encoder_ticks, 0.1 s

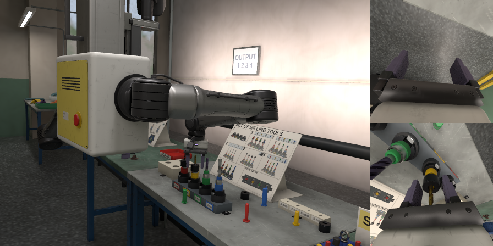R joints 88 13 -105 107 83 -76 -134, 415 23 128, 0 -1 -100, -75 66 0, 46. L joints -20 53 12 144 60 -111 38, 256 369 118, 0 0 -100, 0 -100 0, 94. Torso joints 350. Base. Camera -395 -918 458, 62 78 -13, 78 -62 4
3048,2200,849,3264,2998,1186,525,46,1825,2652,2181,3685,2725,788,2479,94,350,0,0,2048

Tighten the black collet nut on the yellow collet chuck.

3053,2200,843,3267,2997,1193,279,23,1825,2652,2181,3685,2725,788,2479,94,350,0,0,2048
